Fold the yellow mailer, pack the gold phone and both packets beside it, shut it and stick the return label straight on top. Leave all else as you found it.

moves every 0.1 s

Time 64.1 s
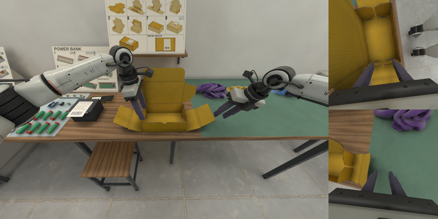C543 R568600351475592529597526500042e624533267 L472595351515599501499501400068e407540300 E500543

hold
hold
hold
R500501502
hold
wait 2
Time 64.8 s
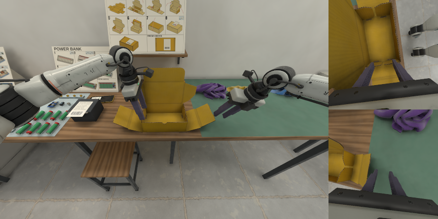C543 R568600352475592529597526501042e624533268 L472595351515599501499501400068e407540300 E500543

R482497500
R467494500
R469493501
R477493500
R475484500
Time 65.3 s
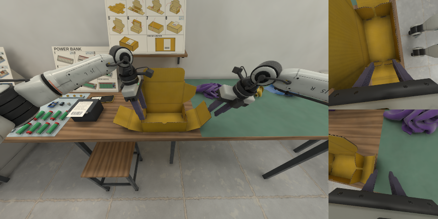C543 R555596352475592530597526500041e620532273 L472595351515599501499501400068e407540300 E500543

R467475500
R460475500e481483520
R457481500e478485522
R460488500e477489521
R463494500e478493519
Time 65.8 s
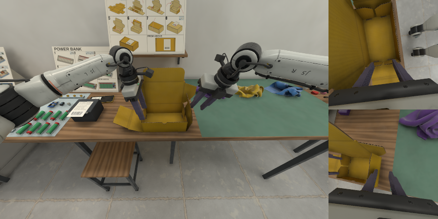C543 R534585351475592529597526500042e610524284 L472595351515599501499501400068e407540300 E500543

R467501501
R470508501
R476515501
R481521500500500499500
R488526500500500494500
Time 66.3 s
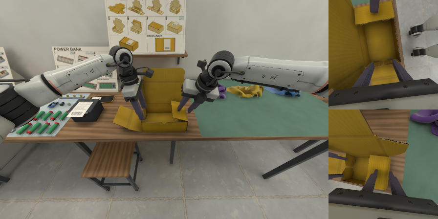C543 R520592352477593530597524500042e600525291 L472595351515599501499501400068e407540300 E500543

R495530500500500487500
R499532501500500483500
R501531501500500484486
R504526500499500490500
R506520500499500496460
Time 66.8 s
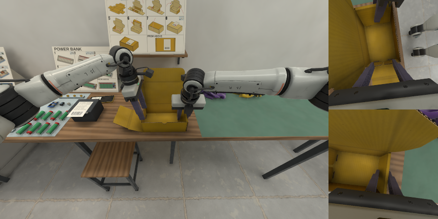C543 R521605352500596529600500500025e587527299 L472595351515599501499501400067e407540300 E500543

R503513500500500500470
R505513500
R505513500
R505512500
R505510500
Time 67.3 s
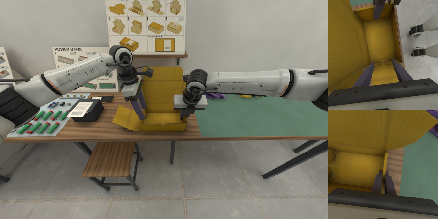C542 R523606352499595530600501500009e589528299 L472594351515599501499501400067e407540301 E500543

R502508500
R502507500
R502506500499500500500
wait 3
R502509500499500500507
R502512500
R502515500
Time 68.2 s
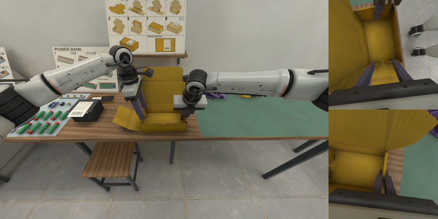C542 R523606352500595530600500501008e589528299 L472595352515599501499501400067e407540301 E500543

R503517500
R502516500499501500507
R503513499499501500515
hold
R500498502
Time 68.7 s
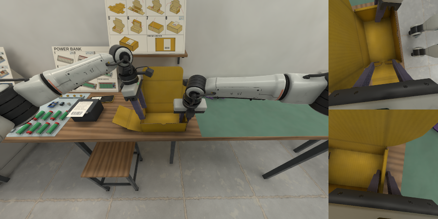C543 R523610351500596530600500500024e589529298 L472594351515599501499501400067e407539300 E500543

R499485502
R499475501e500484498
R500471501
R500470501
R500470501499500500500
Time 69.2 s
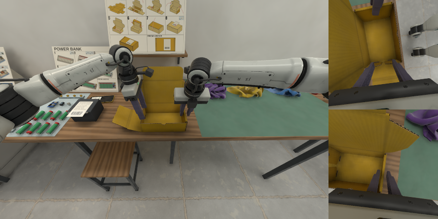C543 R523595351500595530600500500024e589522297 L472594351515599501499501400067e407539300 E500543

R499473501
R499484501
hold
R500501501
R500501501500500500497
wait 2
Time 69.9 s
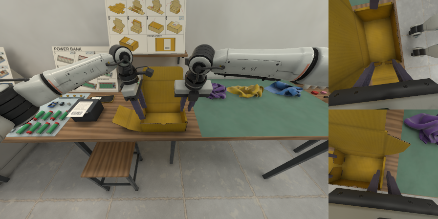C543 R523589352500596529600500500024e589519297 L472594351515599501499501400067e407539300 E500543

hold
hold
R500501501500500500497
hold
R500501501500500500497
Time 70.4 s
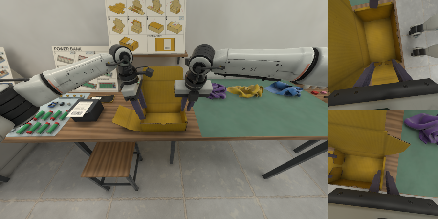C543 R523589352500596530600500500015e589519297 L472594351515599501499501400067e407539300 E500543

hold
R500501500500500500497
hold
R500501501499500500497
hold
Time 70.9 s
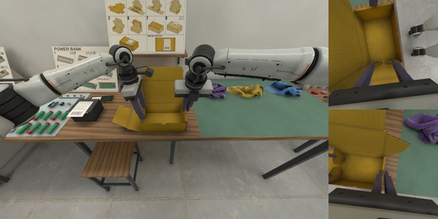C543 R523589351500596529600500500009e589519297 L472594351515599501499501400067e407539300 E500543

R500501501500500500497
R500501501
R500501501500500500497
R499502501
R498508501
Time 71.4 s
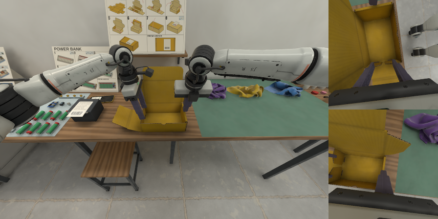C543 R523590352500596530600500500000e589519297 L472594351515599501499501400067e407539300 E500543

R498515501
R499516501
R499514500
R500515500
R500514500
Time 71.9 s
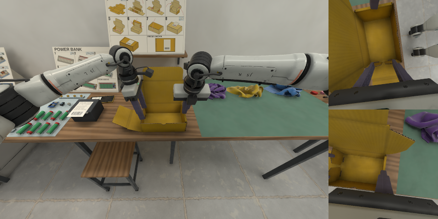C542 R522593352500595531600500500000e589521298 L472594352515599501499501400067e407540301 E500543

R500510501
R500506501
R500505501
hold
hold
L499493498
